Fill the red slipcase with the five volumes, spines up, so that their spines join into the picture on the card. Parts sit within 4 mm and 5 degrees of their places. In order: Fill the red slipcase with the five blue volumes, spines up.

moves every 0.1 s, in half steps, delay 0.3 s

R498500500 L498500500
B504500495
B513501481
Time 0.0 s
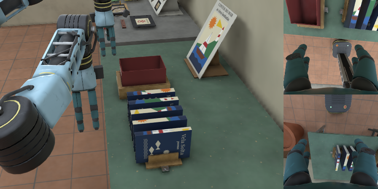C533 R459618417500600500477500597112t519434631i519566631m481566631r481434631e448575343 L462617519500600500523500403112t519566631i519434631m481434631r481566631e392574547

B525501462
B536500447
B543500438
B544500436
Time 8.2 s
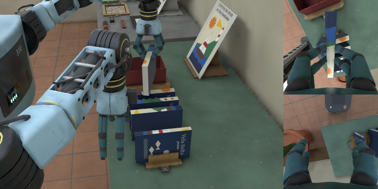C533 R480618393500600500506500600112t519434631i519566631m481566631r481434631e448575325 L501621508501600499600499494015t519515629i519484630m481484630r481515629e436578548

L474498640502360500500
L473498639502360500500
L474498633502366502500
L478500608502392502500
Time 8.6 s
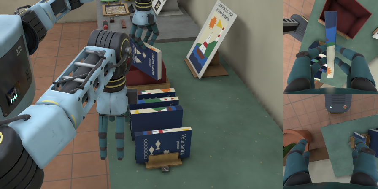C533 R480618393500600500506500600112t519434631i519566631m481566631r481434631e448575325 L497621535501600499566500575015t519515629i519484630m481484630r481515629e423584554

L483500576502422500500
L489498541502456500500
L493498517
hold
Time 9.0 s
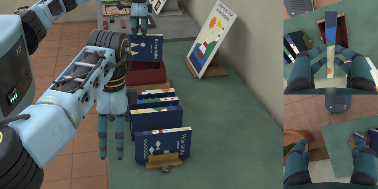C533 R480618393500600500506500600112t519434631i519566631m481566631r481434631e448575325 L493621556500600499499501600015t519515629i519484630m481484630r481515629e418586555

hold
hold
hold
hold
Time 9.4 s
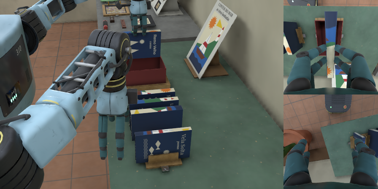C533 R480618393500600500506500600112t519434631i519566631m481566631r481434631e448575325 L492621560500600500485500599015t519515629i519484630m481484630r481515629e418586555

hold
L497498495
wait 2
L496496499
L496496499t500477488i500539472m500539472
L496498501
L500502514
L501508531498500498500
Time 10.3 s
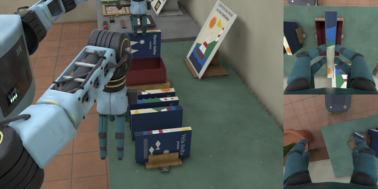C533 R480618393500600500506500600112t519434631i519566631m481566631r481434631e448575325 L492621560500600500485500599015t519515629i519484630m481484630r481515629e418586555

L503518543
L501528545
L499534532
L497542518
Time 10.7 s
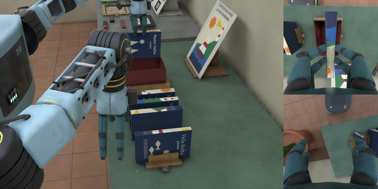C533 R480618393500600500506500600112t519434631i519566631m481566631r481434631e448575325 L492622562500600499486501599015t519515629i519484630m481484630r481515629e418586555

L497554508
L495566505
L495578505
L495584505
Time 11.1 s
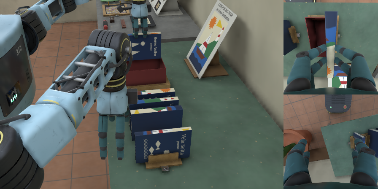C533 R480618393500600500506500600112t519434631i519566631m481566631r481434631e448575325 L493629568501600499485501599015t519515629i519484630m481484630r481515629e418587555

L495580505
L495572503
L496554501
L496538499
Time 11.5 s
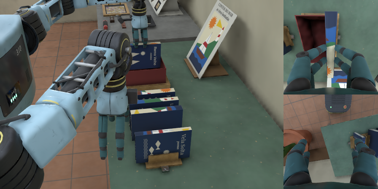C533 R480618393500600500506500600112t519434631i519566631m481566631r481434631e448575325 L493643569500600499486501599015t519515629i519484630m481484630r481515629e417588556

hold
hold
hold
hold
